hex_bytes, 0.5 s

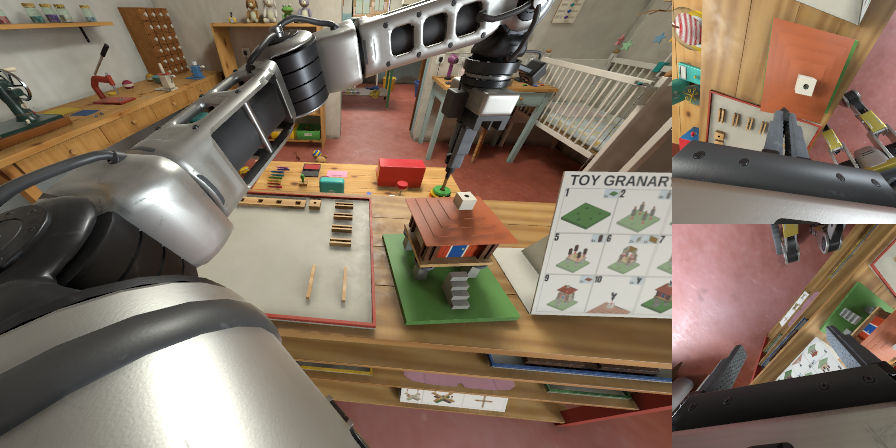R 362 91 -7, 0 100 0, -73 0 69, 110. L 219 195 386, 0 100 0, 3 0 -100, 5. Base. Head 43 43. Camera 477, 0 68 73, 100 0 0

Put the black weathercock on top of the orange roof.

8008008008008008000009AA9398718047F47DBFFF800800800800800
